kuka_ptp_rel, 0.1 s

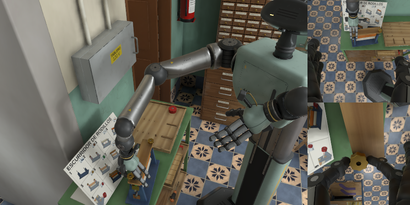R joints 85 20 -106 58 -72 6 0, 647 -188 207, 0 1 -100, -62 78 1, 26, tips 0 -23 144, 23 82 144, 0 21 146, -23 88 141. L joints 103 62 -53 142 -71 17 -142, 415 92 621, 40 -62 -68, -85 -53 -2, 126, tips 0 76 145, 23 -74 147, 0 -74 147, -23 -74 147. Torso joints 939. Base. Camera 890 467 1195, -39 -67 -63, -85 53 -3

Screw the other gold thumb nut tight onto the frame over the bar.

R: PTP_REL {A1 -0.22, A2 0.05, A3 0.73, A4 -0.27, A5 -0.56, A6 -0.21, A7 11.00}
R: GRIP(11.5)
L: PTP_REL {A1 0.07, A2 -0.02, A3 0.03, A4 -0.03, A5 -0.04, A6 0.07, A7 0.03}
